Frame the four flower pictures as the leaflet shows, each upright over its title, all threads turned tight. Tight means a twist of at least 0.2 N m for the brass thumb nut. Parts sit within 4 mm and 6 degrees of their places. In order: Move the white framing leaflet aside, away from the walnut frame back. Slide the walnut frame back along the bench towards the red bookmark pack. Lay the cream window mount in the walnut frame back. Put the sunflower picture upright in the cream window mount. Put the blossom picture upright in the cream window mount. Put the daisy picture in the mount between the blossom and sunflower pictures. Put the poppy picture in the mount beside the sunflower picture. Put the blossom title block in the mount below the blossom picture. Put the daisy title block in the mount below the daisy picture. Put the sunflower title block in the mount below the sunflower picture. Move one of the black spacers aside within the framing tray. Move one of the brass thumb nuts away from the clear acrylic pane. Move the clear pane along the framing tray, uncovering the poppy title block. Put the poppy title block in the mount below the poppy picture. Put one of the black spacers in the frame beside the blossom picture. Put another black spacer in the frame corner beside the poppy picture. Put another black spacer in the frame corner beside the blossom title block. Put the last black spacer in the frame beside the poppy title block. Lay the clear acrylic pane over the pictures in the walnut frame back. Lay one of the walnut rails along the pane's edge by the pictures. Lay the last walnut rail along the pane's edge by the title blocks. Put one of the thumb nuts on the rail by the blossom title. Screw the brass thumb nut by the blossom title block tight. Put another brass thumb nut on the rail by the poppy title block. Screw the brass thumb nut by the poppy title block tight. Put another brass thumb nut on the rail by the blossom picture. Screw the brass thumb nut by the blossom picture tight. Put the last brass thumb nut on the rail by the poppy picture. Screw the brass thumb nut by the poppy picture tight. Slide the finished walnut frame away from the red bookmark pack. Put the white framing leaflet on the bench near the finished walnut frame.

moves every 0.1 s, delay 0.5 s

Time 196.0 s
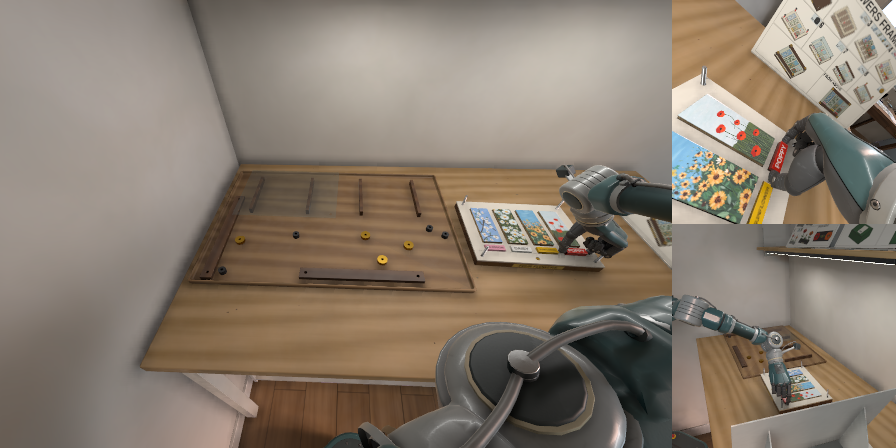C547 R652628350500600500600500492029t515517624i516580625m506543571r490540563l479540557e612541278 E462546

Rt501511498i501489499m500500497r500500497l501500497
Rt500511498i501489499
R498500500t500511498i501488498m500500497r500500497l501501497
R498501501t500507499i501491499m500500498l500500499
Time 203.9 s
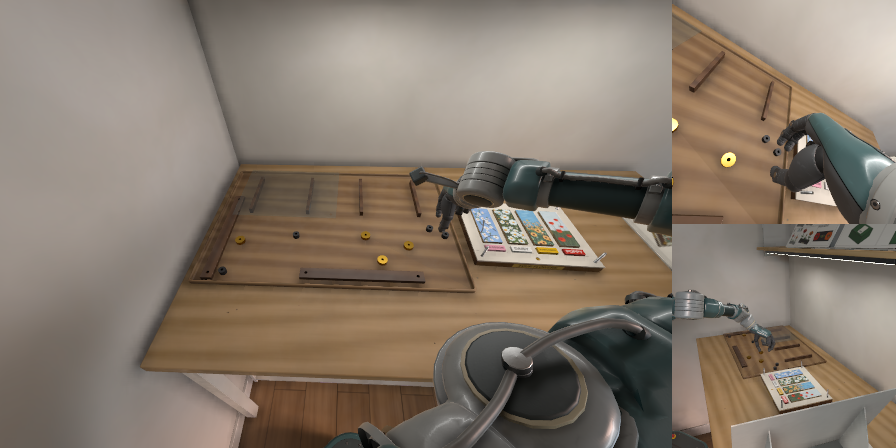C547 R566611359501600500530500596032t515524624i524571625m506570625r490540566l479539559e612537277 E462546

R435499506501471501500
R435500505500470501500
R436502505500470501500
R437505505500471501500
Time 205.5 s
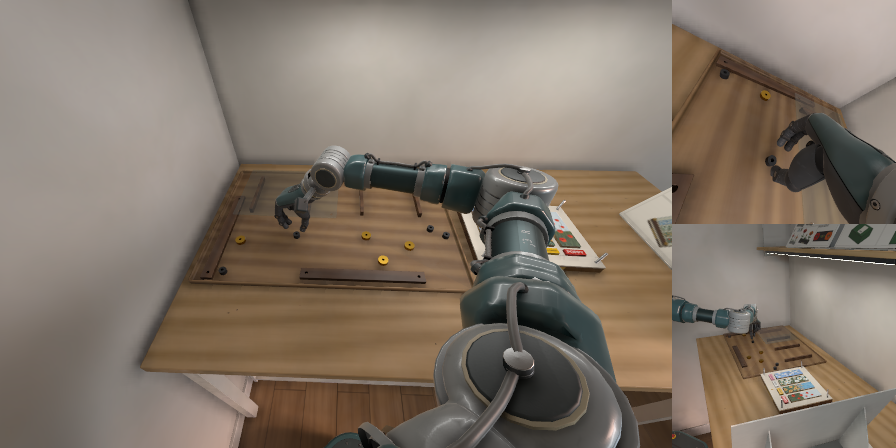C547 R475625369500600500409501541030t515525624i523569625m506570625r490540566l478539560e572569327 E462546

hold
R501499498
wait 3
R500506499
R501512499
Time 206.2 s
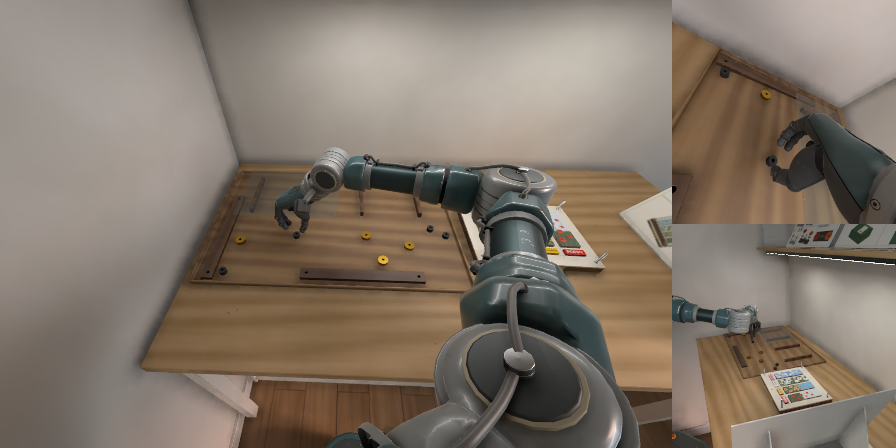C547 R475626369500600500409500541030t515525624i523569625m506570625r490540566l478539560e572569327 E462546

R501515499
R500513499t500502500i500498500m500498500
R500509499t500505500i500496500m500495500
R500505499i500496500
R499502499t500504500i500496500m500495500
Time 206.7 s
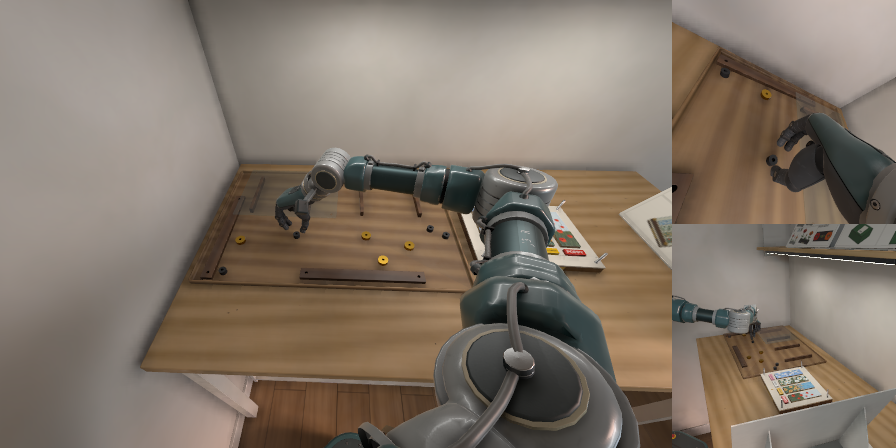C547 R475627369500600500409500541030t515525624i523569625m506570625r490540566l478539560e572569327 E462546

Rt500504500i500496500m500495500
Ri500496500m500495500
Rt500505500i500496500m500495500
Rt500505500i500496500m500495500
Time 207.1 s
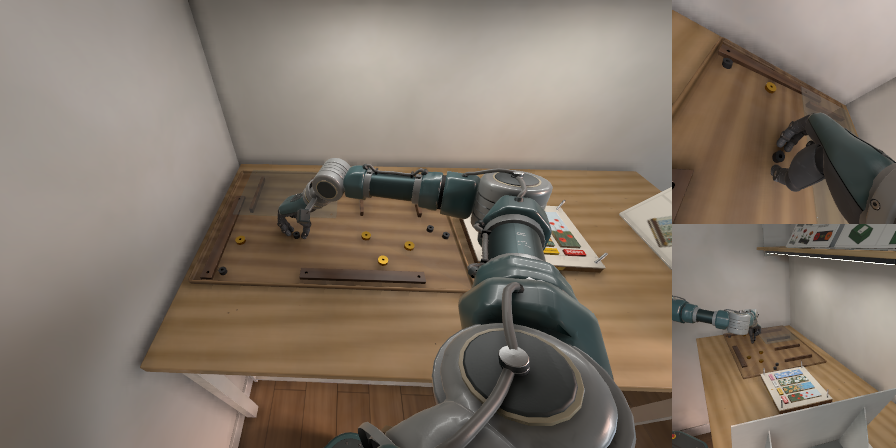C547 R476633369501600500409501541026t515527624i523567625m506568625r490540566l478539560e572571327 E462546

Rt500506500i500496500m500495500
R500499498t500502499i500495500m500499500
R500492498t500506498i500499499m500499499r500500499l501500499
R500482499t501510497i499498499m500497498r500500498l501500498
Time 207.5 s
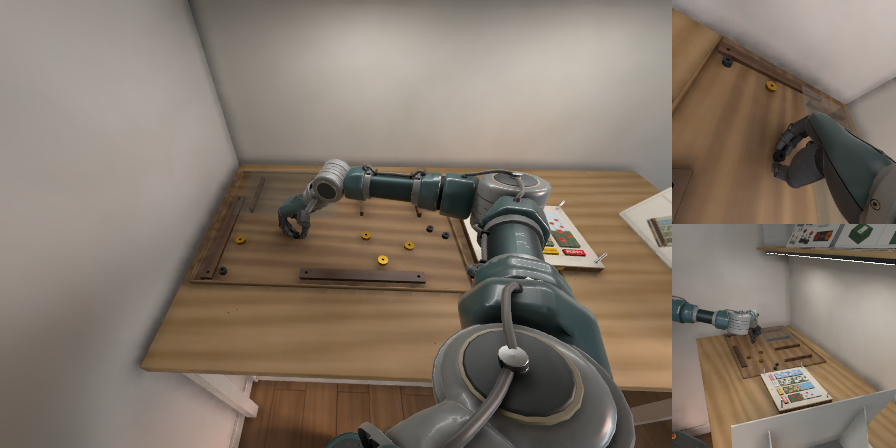C547 R475633369500600500409501541016t515530625i523562625m506561625r490540566l478539560e571572327 E462546

R502472499501501501500t501514496i499496498m500494497r500500497l501500497
R507469500501502500500i499494498r500500497
R519468503500504500500r500500497l501500497
R530470505500507500500r500500497
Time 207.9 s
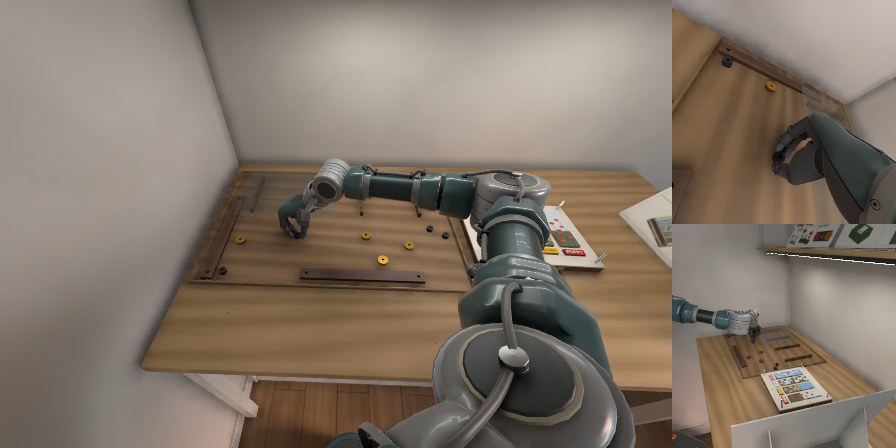C547 R475633369501600500409501541011t515531625i524559626m506557626r490540566l478539560e571571327 E462546

R542474508500510500500r500500497l500500498
R549479510500512500500r500500497l500500498
R555486511499514500500
R557491511499515500500r500501497l500501498
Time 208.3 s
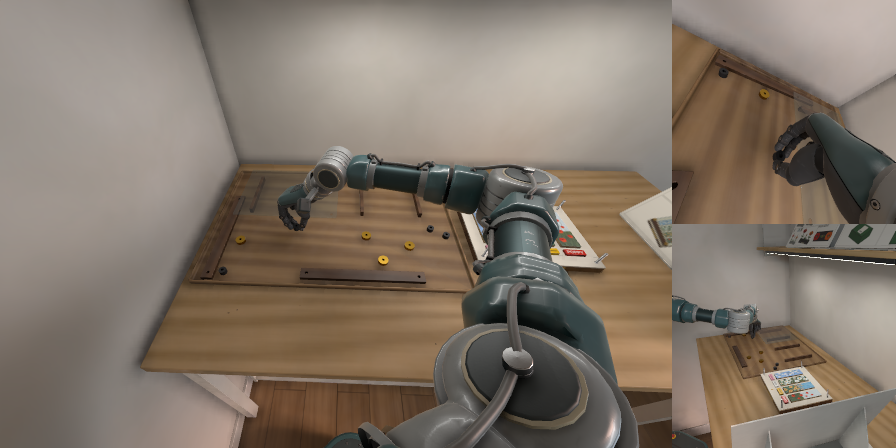C547 R477623369500600501409500542009t515534624i524559625m507557625r490540563l479539557e574568326 E462546

R559496512500515500500
R560498513500515499500
R561499513500515499500r500501499l500501499
R561500512500515499500
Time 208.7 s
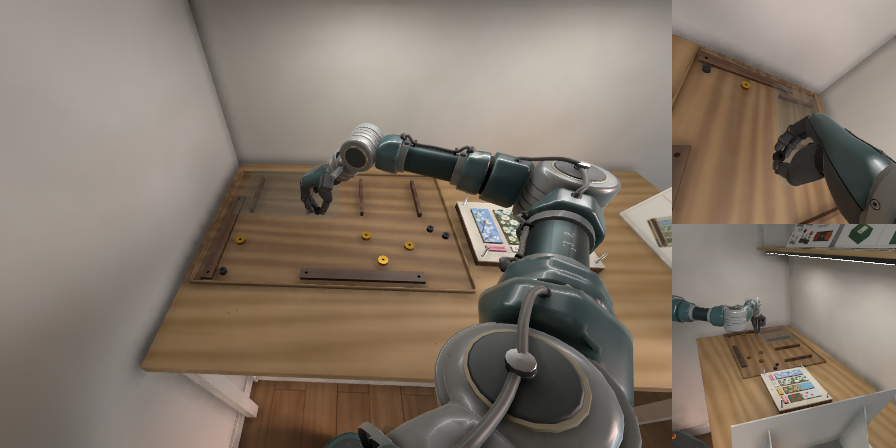C547 R491613372500600500414500552009t515534624i524559625m507557625r490540560l479539555e586561319 E462546

R560500512500515500500e517488475
R560499512500515500500r500502499l500501499
R560499512500515499500
R561500512500515499500
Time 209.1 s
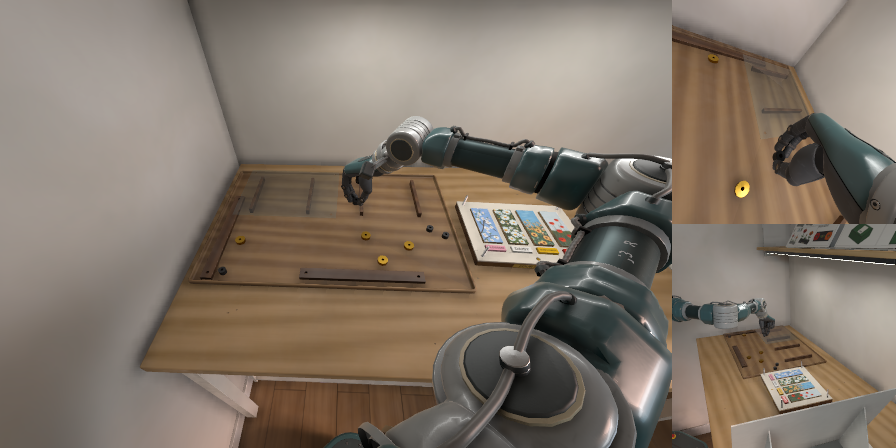C547 R519610379500600500430500571009t515534624i524559625m507557625r490541557l478540552e598553308 E462546

R560500512501515500500
R560501512501515500500
R560503512500515499500
R558505512500515499500
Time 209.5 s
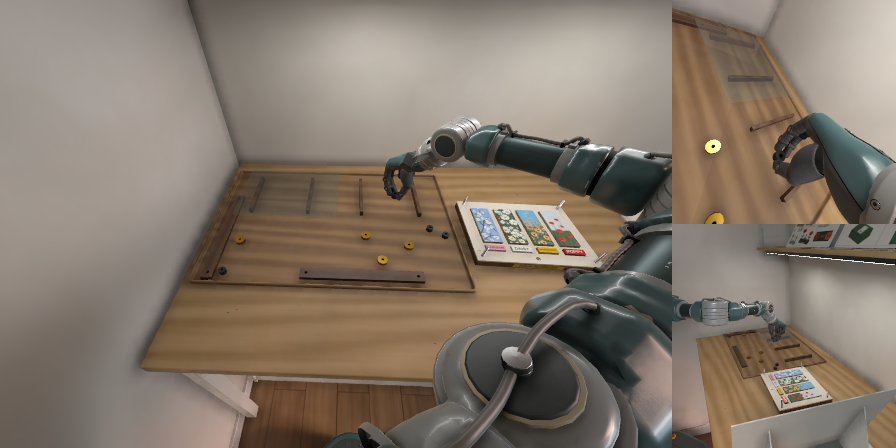C547 R542610384500600500445500584009t515534624i524559625m507557625r490541557l478541551e605547297 E462546

R552509511500514499500
R543511509501511499500
R528514505501507499500
R515514502500504500500
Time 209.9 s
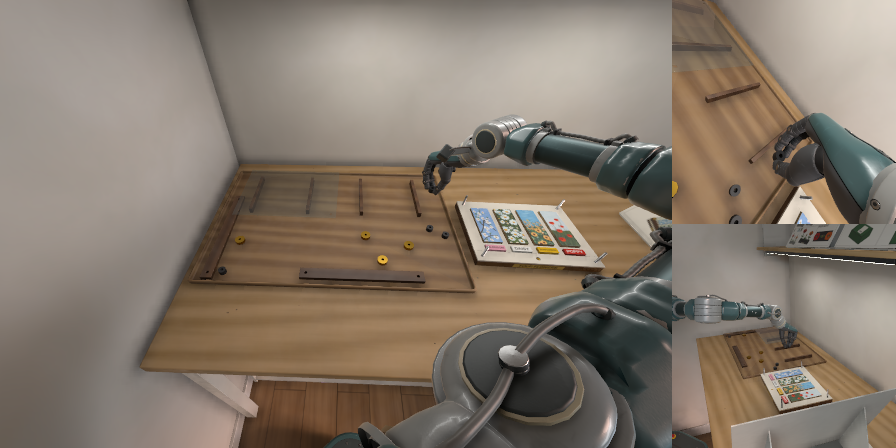C547 R568610389500600500465500594009t515534624i524559625m507557625r490543556l478542551e607543292 E462546

R505509500
hold
hold
hold
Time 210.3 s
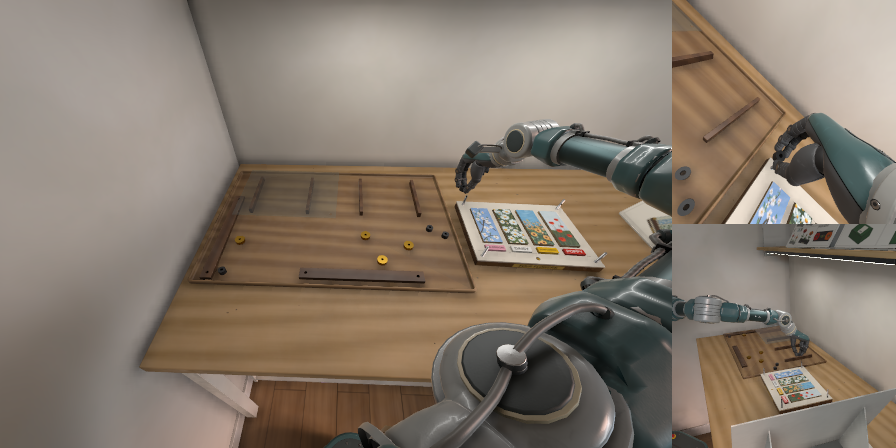C547 R594614395500600500487500599009t515534624i524559625m507557625r490543556l478542551e607544292 E462546

hold
hold
R498499499t502511497i498493498
hold
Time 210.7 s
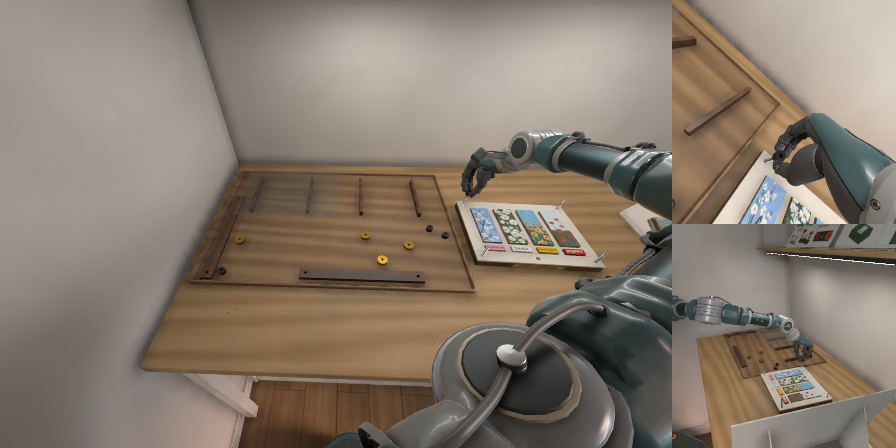C547 R598618396500600500490500600009t515534624i524559625m507557625r490543556l478542551e607545293 E462546

hold
hold
R498501498
R497502498
R498503499
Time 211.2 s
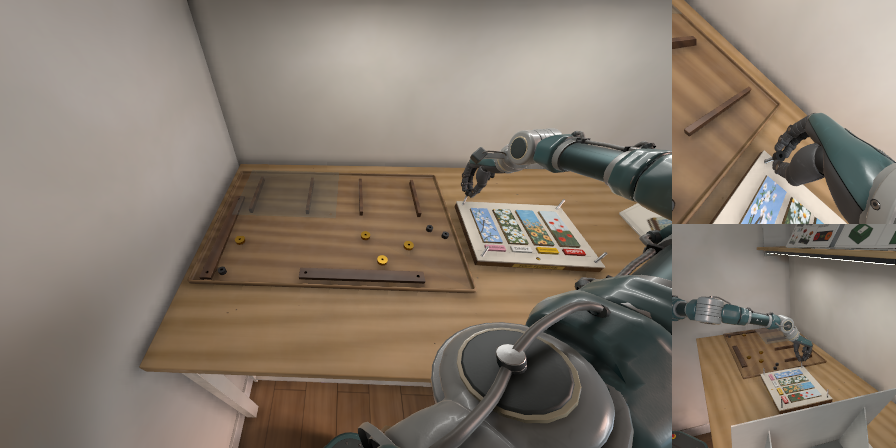C547 R598618396500600500490500600009t515534624i524559625m507557625r490543556l478542551e607544293 E462546

R500504500t499512497
R500505499
R499505499
hold
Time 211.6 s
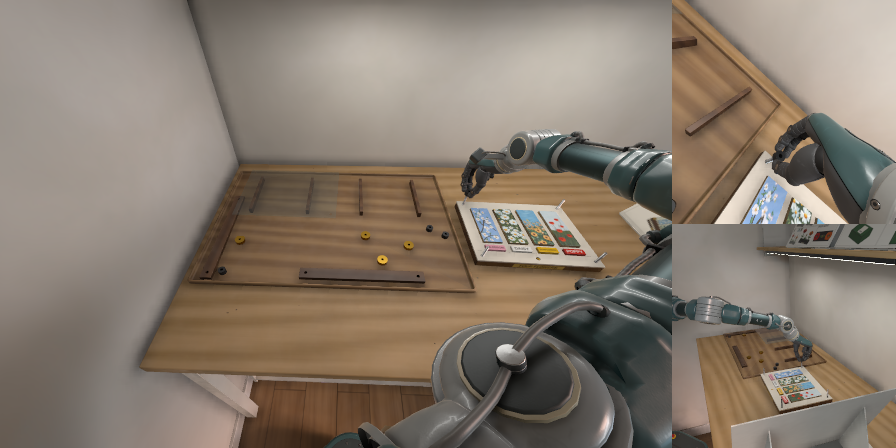C547 R597618396500600500490500600009t516533625i523559626m507556625r490543556l478542551e607544293 E462546

hold
hold
R500505499
R500511499
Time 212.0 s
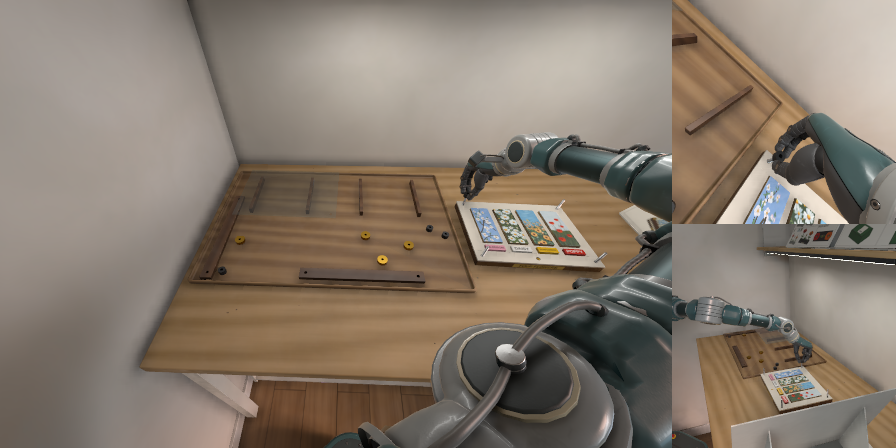C547 R597620396500600500490500600009t516533625i523559625m507556625r490543556l478542551e606545294 E462546

R499513499
R499512499
R499509498
R499505498t500509497i500495498m499497499
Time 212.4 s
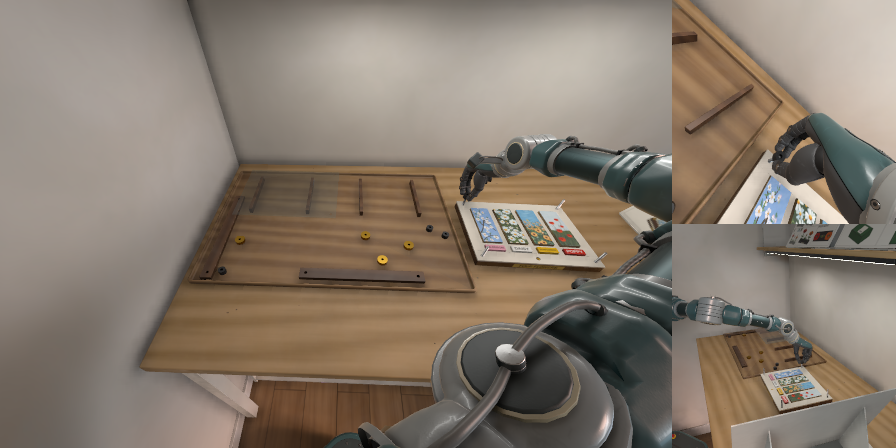C547 R597621396500600500490500600009t516533625i523559625m507556625r490543556l478542551e606545294 E462546

Rt500503499i500498499m500499499
R499500499t500499500i500501500m500501500
Rt500499500i499502500
Rt500498500i499502500m500502500
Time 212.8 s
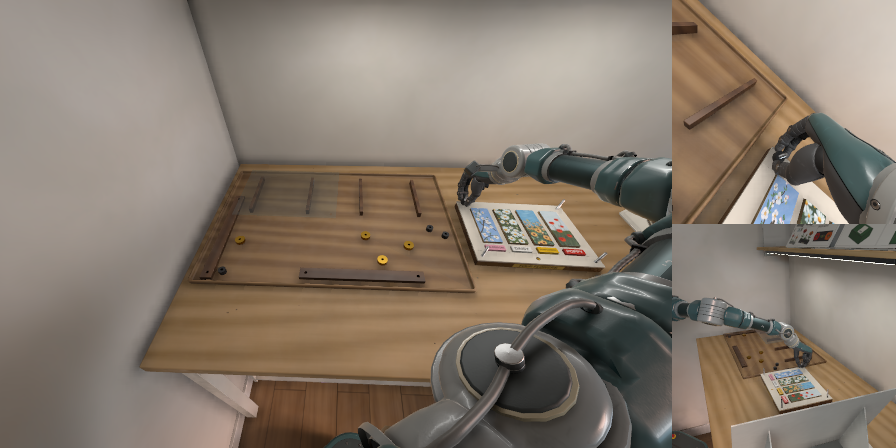C547 R597626396500600500490500600009t516533625i523559625m507556625r490543556l478542551e605546296 E462546

Rt500498500i500502500m500502500
Rt500495500i500504500m500506500r500499501l500499501
Rt500496500i500503500r500499502
Ri500502500r500498506l501498505
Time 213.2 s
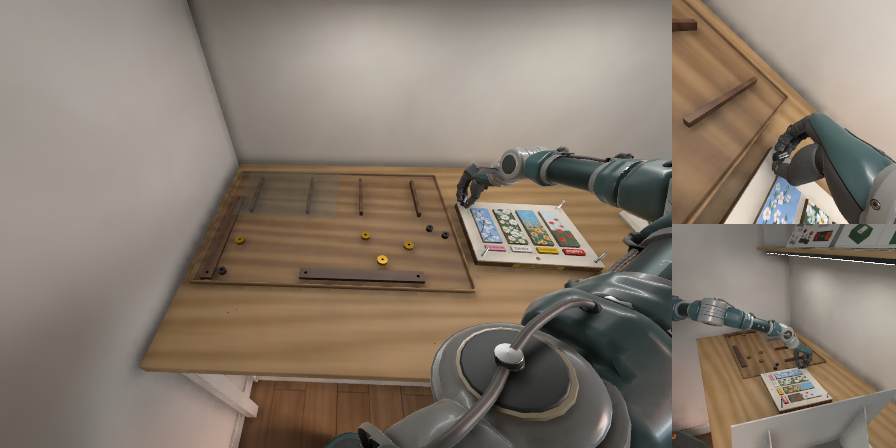C547 R598628396500600500490500600012t516532625i524560625m507557625r490543556l478542551e605547296 E462546

Rt499499499r500499504l501499503
R499498499t499500499l501499506
R499492499t499501500r500498503
R499485499t500502500r500498503l500499504
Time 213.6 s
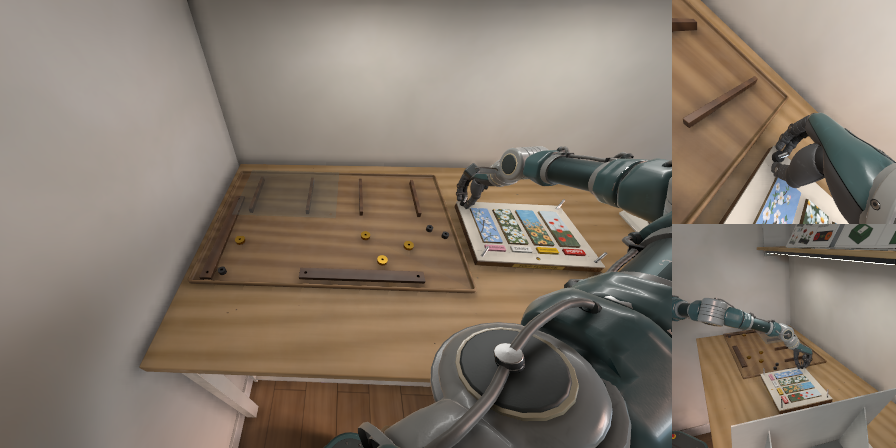C547 R598628396500600500490500600019t516529625i523563625m506562625r490542556l478541551e605547296 E462546

R499482498r500499503
R499482498e503502495
R499483499r500501501
R499484499r500501501
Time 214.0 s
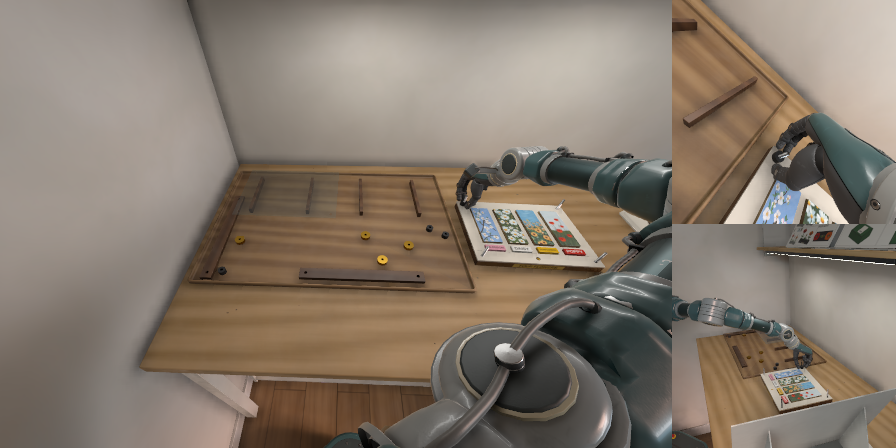C547 R597627396500600500490500600022t515527624i523564625m507564625r490541561l479540557e605547296 E462546

R499490499
hold
R499499499
hold
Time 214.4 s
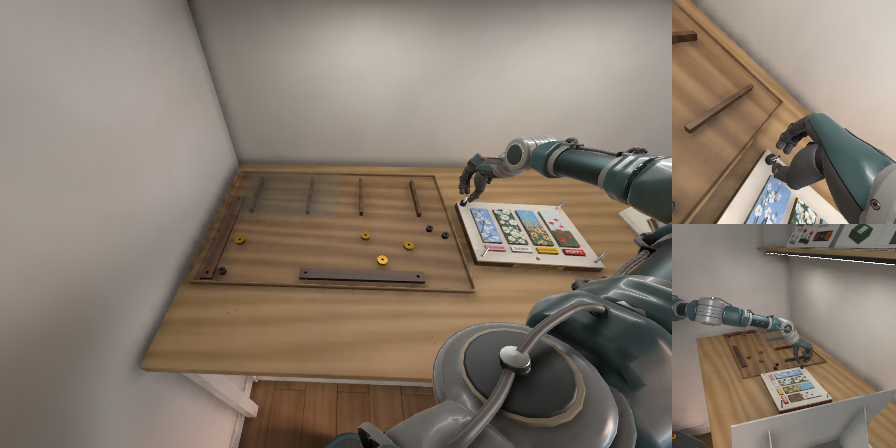C547 R598621396500600500490500600020t515529624i523565625m507564625r491539565l478539560e606546294 E462546

R497498498
R489492495500495500500
R479487491500489500500t500497500i501503500m500504500
R465486487501483500500t500496500i501504500
R452488483500477500500i500503500
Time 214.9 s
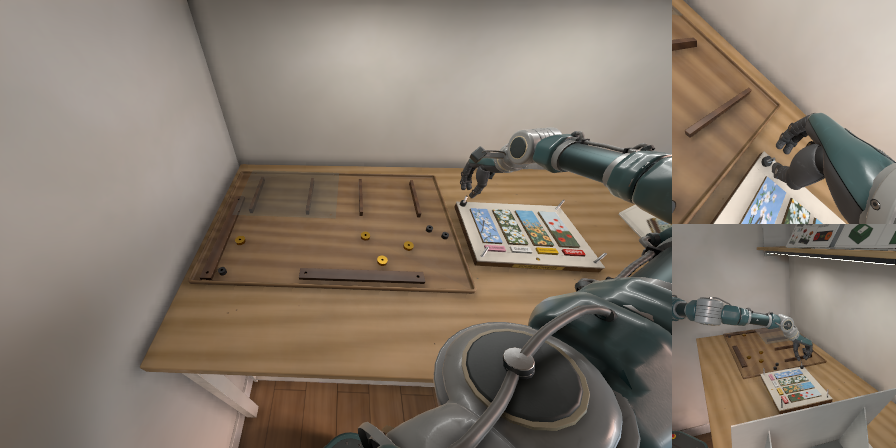C547 R597618396500600500490500600020t515529624i523565625m507564625r491540565l478539560e607546293 E462546

R443491481500472500500
R440494479500470500500m500501500
R438497479500469501500
R438499478499469501500
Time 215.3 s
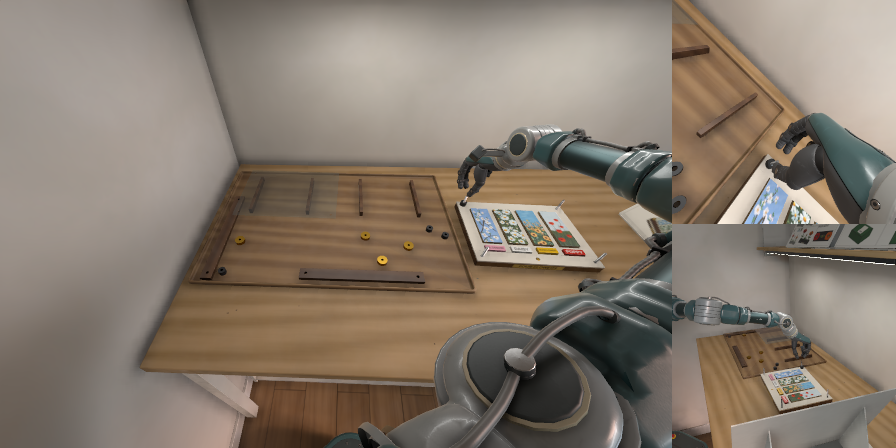C547 R593615394500600500483500599022t515529624i523565625m507565625r491540565l478539560e608545291 E462546

R438499478499469500500
R438499478500469500500
R438499478500469501500
R438500478499470501500
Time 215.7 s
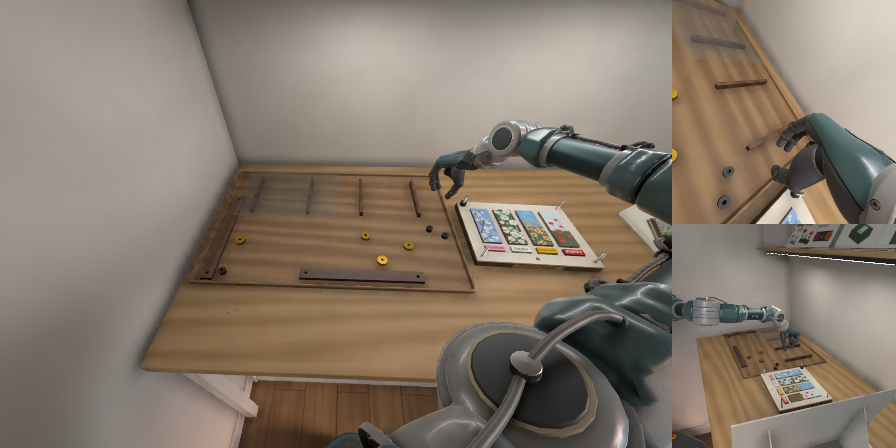C547 R574611388501600501452500588028t515525624i524568625m507568625r491540565l478539560e608546290 E462546

R439499479499470500500
R439499479500469500500
R439499478500469501500
R439499478500470501500
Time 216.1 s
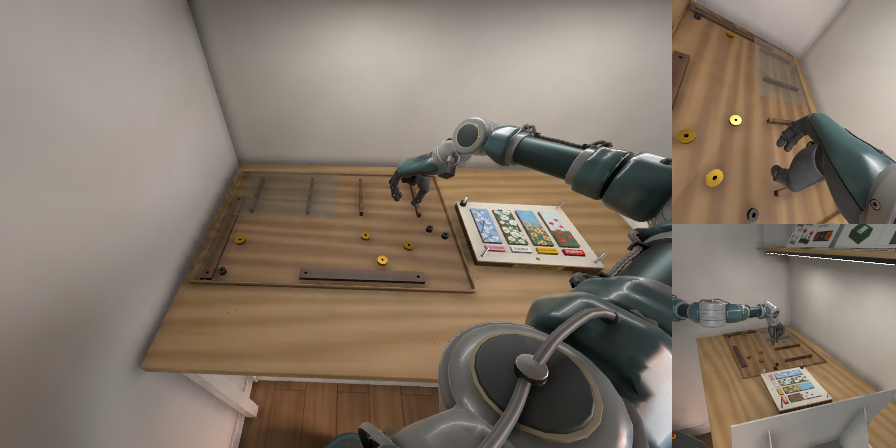C547 R545611378501600501415500552028t515525624i523568625m507569625r491540565l478539560e605549297 E462546

R440499478500470500500
R440499478500469500500e452512535
R439500478500469500500e447508533
R439499479500470500500
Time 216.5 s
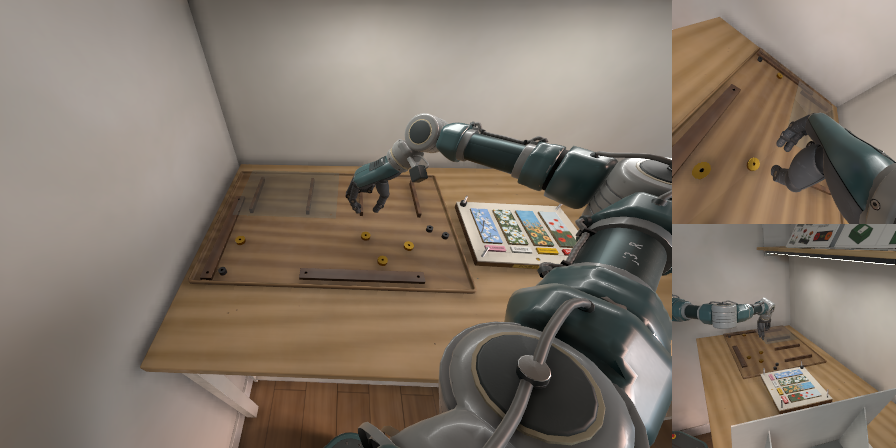C547 R522611370501600500401501515028t515525624i523568625m507569625r491540565l478539560e596555310 E462546

R439499478500470500500
R440500478500470500500
R440503478500470500500
R441506479500470500500e424505508
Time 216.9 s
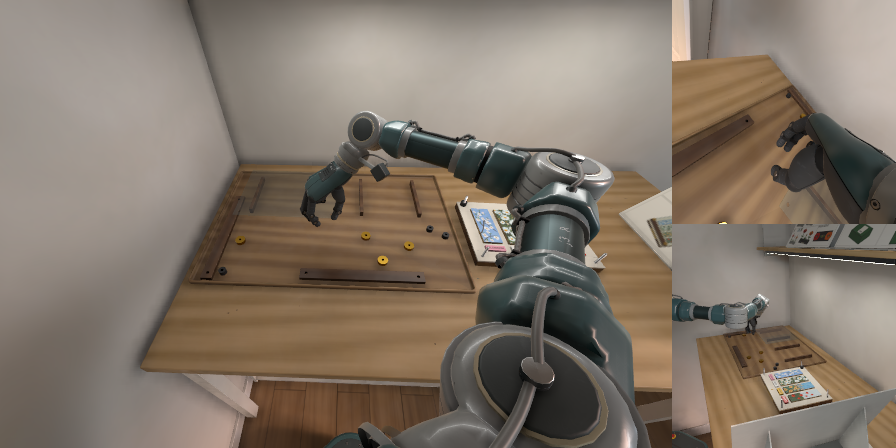C547 R492611360500600500407500464028t515525624i523568625m507569625r491540565l478539560e579561324 E462546

R444511480501472500500e426503501
R449515481501474500500e428505494
R459520484500479500500e440508489
R469522488500485501500
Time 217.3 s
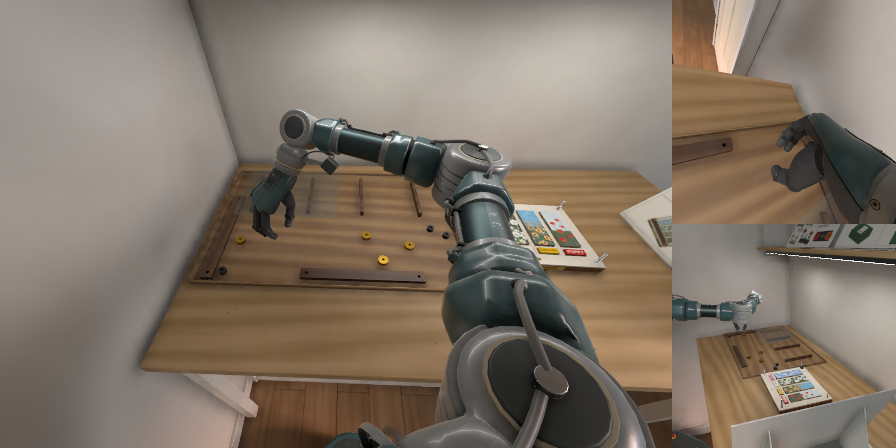C547 R466611352500600500432500427028t515525624i523568625m507569625r491540565l478539560e552564336 E462546

R482522493501491501500
R491518496501495500500
R497510498
R499503498
